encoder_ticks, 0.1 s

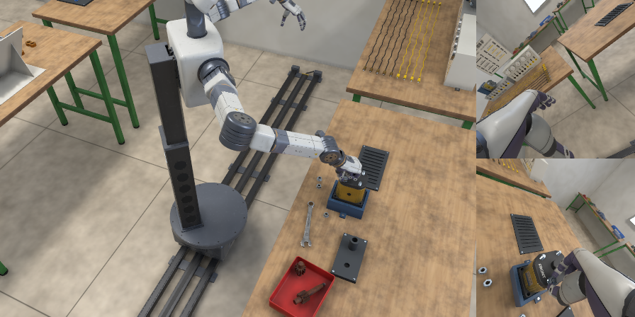R joints 34 105 -58 97 107 -30 -9, 433 -598 180, -1 0 -100, 100 -3 -1, 3, tips 15 34 124, 16 60 125, 7 44 65, -10 41 58, -21 41 52. L joints 60 53 -41 65 87 -75 -40, 646 425 217, 0 0 -100, -76 65 0, 96, tips 15 10 123, 21 -103 125, 4 -104 126, -13 -104 122, -29 -103 103. Torso joints 816. Base. Camera -217 -1457 1372, 19 66 -73, 95 -30 -3
2437,3243,1388,3150,3260,1710,1949,3,15,34,124,16,60,125,7,44,65,-10,41,58,-21,41,52,2733,2657,1587,2790,3036,1196,1590,96,15,10,123,21,-103,125,4,-104,126,-13,-104,122,-29,-103,103,816,0,0,2048

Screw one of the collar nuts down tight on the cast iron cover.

2361,3268,1438,3212,2992,1726,2364,0,16,47,120,18,46,120,7,45,63,-10,42,57,-21,41,51,2731,2658,1587,2793,3036,1197,1591,96,15,10,123,21,-103,125,4,-105,126,-13,-104,122,-28,-103,103,817,0,0,2048
